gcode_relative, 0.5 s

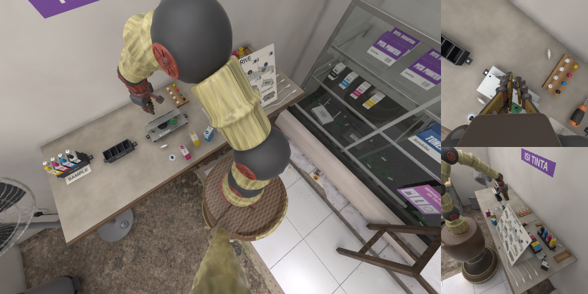R 597 19 985, 27 0 -96, 42 -90 11, 7. Base. Camera 7 131 1649, 28 -28 -92, -73 -69 -1

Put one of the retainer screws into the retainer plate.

G91 G1 X-11.6 Y59.3 Z-14.1 A-1.5 B12.6 C14.8 S0.3
